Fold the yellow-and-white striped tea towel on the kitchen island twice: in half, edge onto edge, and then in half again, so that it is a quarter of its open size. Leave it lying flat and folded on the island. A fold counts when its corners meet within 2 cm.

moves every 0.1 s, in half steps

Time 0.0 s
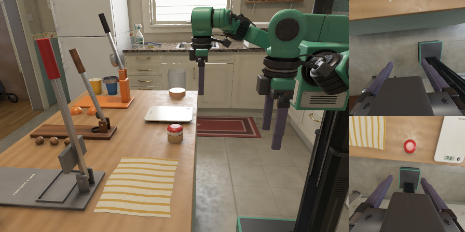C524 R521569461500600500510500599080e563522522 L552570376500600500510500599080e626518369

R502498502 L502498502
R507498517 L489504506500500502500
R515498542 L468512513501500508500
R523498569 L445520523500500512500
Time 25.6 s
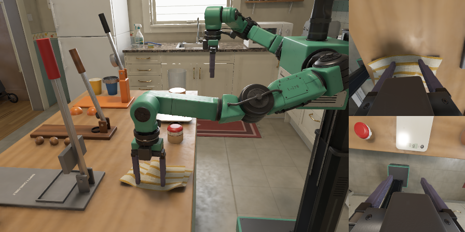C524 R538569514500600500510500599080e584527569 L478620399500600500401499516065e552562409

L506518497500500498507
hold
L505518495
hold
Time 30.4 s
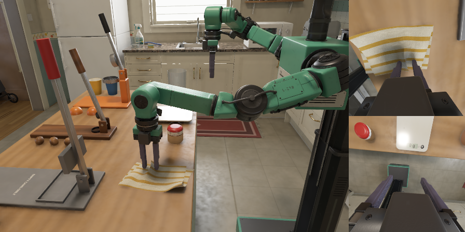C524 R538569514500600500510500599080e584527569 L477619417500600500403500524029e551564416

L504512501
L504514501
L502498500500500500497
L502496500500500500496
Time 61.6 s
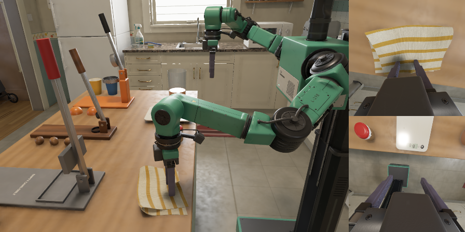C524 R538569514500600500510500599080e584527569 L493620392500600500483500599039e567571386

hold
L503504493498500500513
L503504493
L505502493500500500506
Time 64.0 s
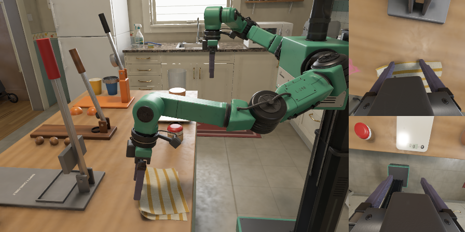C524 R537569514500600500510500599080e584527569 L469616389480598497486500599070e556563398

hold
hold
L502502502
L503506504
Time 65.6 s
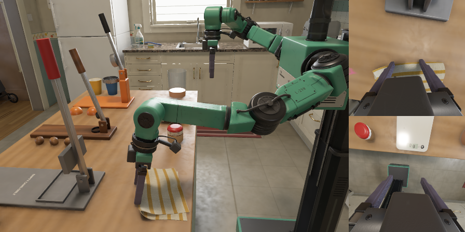C524 R538569514500600500510500599080e584527569 L469620389479598497486500599070e556565399

hold
L502502502
L502504502500500500495
hold
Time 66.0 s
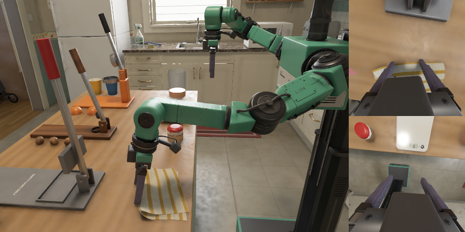C524 R538569514500600500510500599080e584527569 L469620389479598497486500599067e556565399

L502504500500500500490
L502504500498500500490
L504504499498500498490
L504504497500500498500
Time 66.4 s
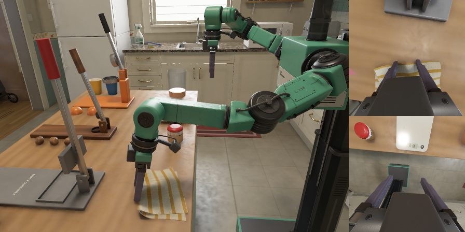C524 R538569514500600500510500599080e584527569 L469620389480598497486501599051e556564399

L504504497500500500490
hold
L506504499500500500490
L506504499500500498490
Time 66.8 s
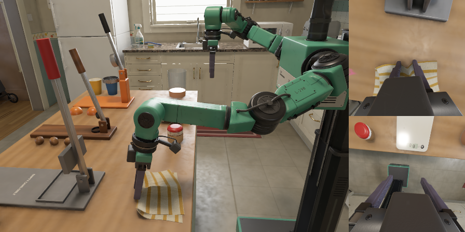C524 R538569514500600500510500599080e584527569 L469620389479598497486500599032e556565399

L504504499500500498497
hold
hold
hold
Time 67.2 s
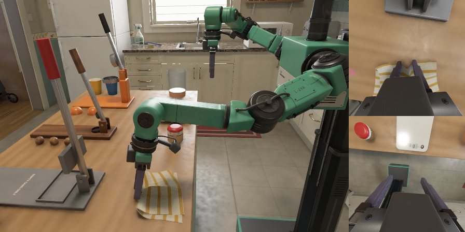C524 R538569514500600500510500599080e584527569 L469620389480598497486501599030e555564400

hold
L504492501500500500503
L506480501500500500508
L508470501500502498500
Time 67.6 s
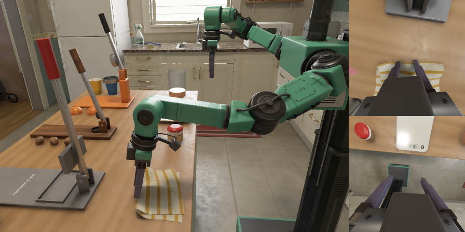C524 R537569514500600500510500599080e584527569 L469617389480598497486501599038e556564399

L516468501499504496512
L533476503502508488500
L549488502503514479511
L553494504502516475500
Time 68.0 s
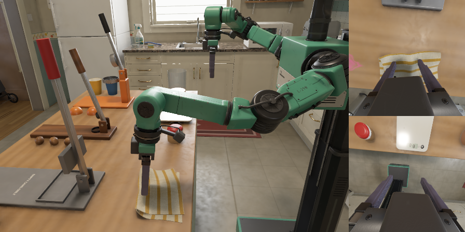C524 R538569514500600500510500599080e584527569 L477613389491600499494501600061e556563397

L553500504503514477500
L543506503502510486500
L533510501
L520506501500500498500
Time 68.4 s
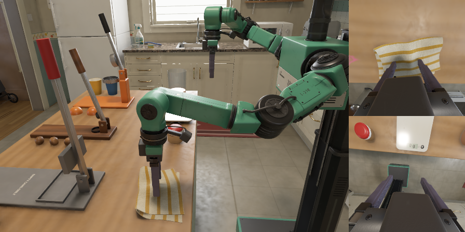C524 R537569514500600500510500599080e584527569 L484615390499600500500500600061e559565394

hold
hold
hold
hold
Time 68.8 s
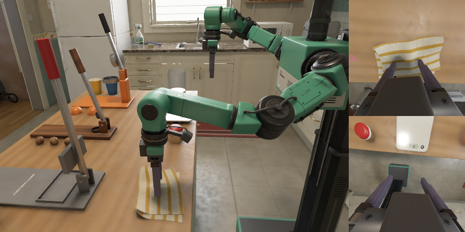C524 R537569514500600500510500599080e584527569 L485615390500600500500500600061e559565393

L504498501500500500503
L502502500
L498506500500500500505
L496506503
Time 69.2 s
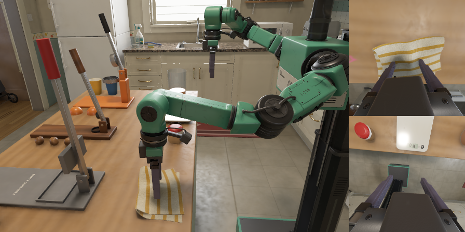C524 R538569514500600500510500599080e584527569 L484616390500600500500500600066e558565394

L496508503
L498508502
L500508502
L502508502
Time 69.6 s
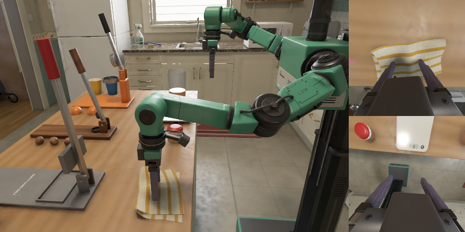C524 R537569514500600500510500599080e584527569 L483618390500600500500500600066e557565396

L502508502500500500503
L502508502
L504508499
L504508499
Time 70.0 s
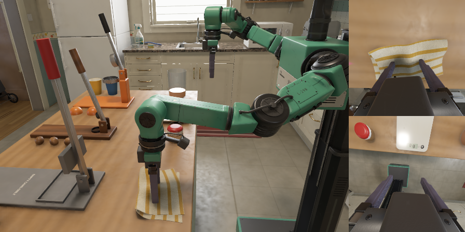C524 R538569514500600500510500599080e584527569 L483620390500600500500500600069e557565397

L504510499500500500497
L502498500
hold
L502500500
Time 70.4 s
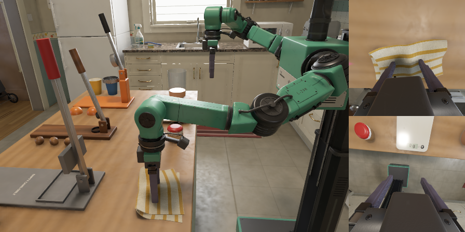C524 R537569514500600500510500599080e584527569 L483620390500600500500500600066e557565397

hold
hold
hold
L504506501500500500503
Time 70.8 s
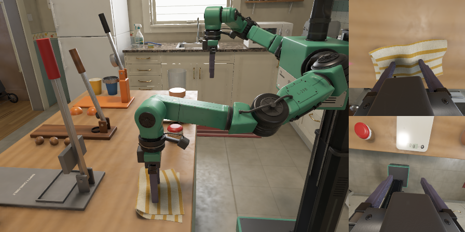C524 R538569514500600500510500599080e584527569 L483620390500600500500500600066e557565397

L504512501
L504516501
L504520501500500500493
L506520501
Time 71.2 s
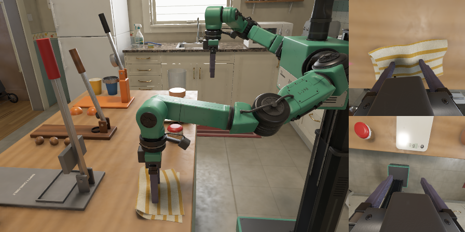C524 R538569514500600500510500599080e584527569 L483620390499600500500500600065e557565397

L506520501500500498490
L504520497500500498493
L504520497500500498490
hold
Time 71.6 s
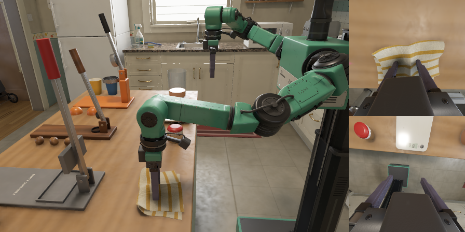C524 R538569515500600500510500599080e584527569 L483620391499600500500500600050e557566397

L506520497500500498494
L504520497
hold
hold
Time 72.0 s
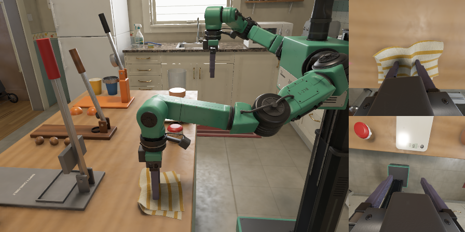C524 R538569514500600500510500599080e584527569 L483620391499600500500500600046e557566397

hold
hold
hold
L500502498500500500500
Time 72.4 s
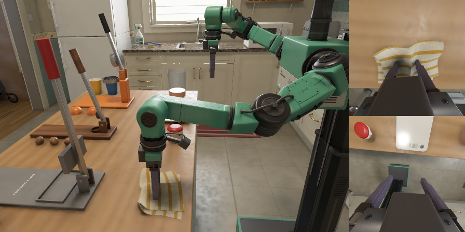C524 R538569514500600500510500599080e584527569 L483620391499600500500500600045e557566397

hold
hold
hold
hold
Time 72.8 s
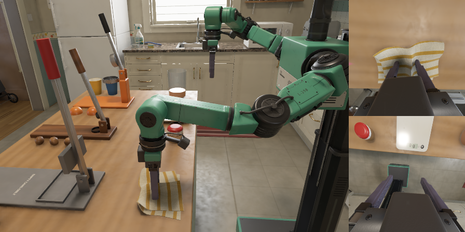C524 R538569514500600500510500599080e584527569 L483620390499600500500500600045e557566396

hold
hold
L504502499500500500508
L504502499500500500516
